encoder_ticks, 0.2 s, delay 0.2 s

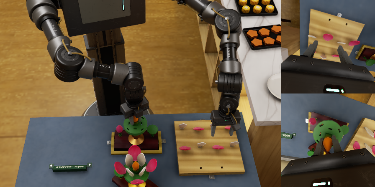R joints 85 -6 -105 75 -75 -1 158, 504 29 161, 0 0 -100, -24 97 0, 26. L joints 87 31 -115 59 -58 9 -71, 653 370 144, 12 -3 -99, -23 -97 0, 67. Torso joints 867. Base. Camera 1326 -138 1382, -61 14 -78, 25 97 -2
3018,1978,853,2900,1200,2037,3841,26,3038,2405,734,2722,1385,2151,1239,67,867,0,0,2048

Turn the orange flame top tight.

3013,1979,856,2896,1196,2039,3862,38,3037,2405,734,2720,1385,2152,1238,67,866,0,0,2048
